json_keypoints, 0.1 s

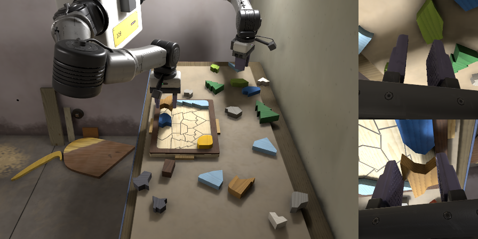R 327 -234 86, 0 0 -100, -96 -28 0, 44. L 523 85 95, 0 0 -100, -23 -97 0, 27. Base. Camera 622 -1013 653, -24 75 -61, 95 30 0
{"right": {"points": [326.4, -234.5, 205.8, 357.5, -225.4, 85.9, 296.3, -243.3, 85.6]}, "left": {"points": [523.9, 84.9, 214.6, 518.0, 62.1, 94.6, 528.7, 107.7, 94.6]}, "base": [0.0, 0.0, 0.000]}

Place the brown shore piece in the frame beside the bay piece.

{"right": {"points": [326.1, -234.3, 196.8, 354.2, -226.1, 76.9, 299.5, -242.6, 76.6]}, "left": {"points": [523.8, 84.7, 214.5, 517.9, 61.8, 94.5, 528.7, 107.5, 94.4]}, "base": [0.1, 0.1, 0.000]}
